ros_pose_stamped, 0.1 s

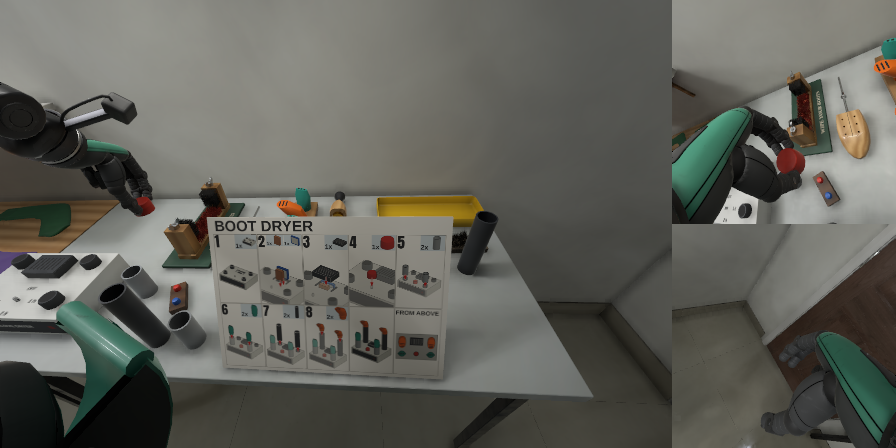R 437 -397 234, -1 1 -100, 82 -57 -1, 68, tips 15 5 124, 23 88 126, 6 88 125, -10 40 66, -21 39 60. L 312 545 289, 1 -1 -100, -71 -71 0, 25, tips 15 -26 124, 24 -66 125, 6 -67 125, -10 -43 56, -22 -42 51. Base. Head 27 33. Camera 137 40 537, 66 38 -64, 45 -89 -6
right_pose: {position: {x: 0.4370, y: -0.3965, z: 0.2342}, orientation: {x: -0.887, y: -0.461, z: 0.001, w: 0.004}}
right_gripper: {position: 0.0684}
right_thumb: {thumb_x: 0.0146, thumb_y: 0.0047, thumb_z: 0.1243}
right_index: {index_x: 0.0232, index_y: 0.0884, index_z: 0.1258}
right_middle: {middle_x: 0.0064, middle_y: 0.0879, middle_z: 0.1252}
right_ring: {ring_x: -0.0100, ring_y: 0.0402, ring_z: 0.0662}
right_little: {little_x: -0.0210, little_y: 0.0391, little_z: 0.0600}
left_pose: {position: {x: 0.3119, y: 0.5449, z: 0.2888}, orientation: {x: 0.924, y: -0.383, z: 0.004, w: 0.001}}
left_gripper: {position: 0.0253}
left_thumb: {thumb_x: 0.0150, thumb_y: -0.0262, thumb_z: 0.1244}
left_index: {index_x: 0.0236, index_y: -0.0664, index_z: 0.1250}
left_middle: {middle_x: 0.0058, middle_y: -0.0666, middle_z: 0.1253}
left_ring: {ring_x: -0.0096, ring_y: -0.0425, ring_z: 0.0560}
left_little: {little_x: -0.0217, little_y: -0.0415, little_z: 0.0506}
base: {forward: 0.0000, left: 0.0000, turn_left: 0.000}
head: {pan: 0.471, tilt: 0.583}

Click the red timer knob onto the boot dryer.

right_pose: {position: {x: 0.4375, y: -0.3967, z: 0.2342}, orientation: {x: -0.887, y: -0.461, z: 0.001, w: 0.004}}
right_thumb: {thumb_x: 0.0146, thumb_y: 0.0050, thumb_z: 0.1243}
right_index: {index_x: 0.0232, index_y: 0.0886, index_z: 0.1258}
right_ring: {ring_x: -0.0101, ring_y: 0.0402, ring_z: 0.0663}
right_little: {little_x: -0.0207, little_y: 0.0391, little_z: 0.0601}
left_pose: {position: {x: 0.2774, y: 0.5890, z: 0.2755}, orientation: {x: 0.927, y: -0.375, z: 0.004, w: 0.001}}
left_gripper: {position: 0.0109}
left_thumb: {thumb_x: 0.0165, thumb_y: -0.0491, thumb_z: 0.1174}
left_index: {index_x: 0.0220, index_y: -0.0571, index_z: 0.1224}
left_middle: {middle_x: 0.0056, middle_y: -0.0548, middle_z: 0.1205}
left_ring: {ring_x: -0.0097, ring_y: -0.0428, ring_z: 0.0559}
left_little: {little_x: -0.0211, little_y: -0.0408, little_z: 0.0511}
base: {forward: 0.0000, left: 0.0001, turn_left: 0.000}
